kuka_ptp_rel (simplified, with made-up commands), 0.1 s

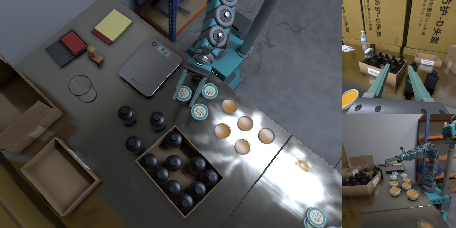R joints -29 -6 8 32 -128 8 -62, 566 192 948, 95 29 -13, 29 -96 0, 50. Torso joints 212. Camera 793 341 1653, -23 -20 -95, -67 74 1

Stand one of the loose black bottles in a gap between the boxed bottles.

PTP_REL {A1 5.15, A2 0.69, A3 -3.64, A4 -1.17, A5 4.71, A6 -3.61, A7 1.68}
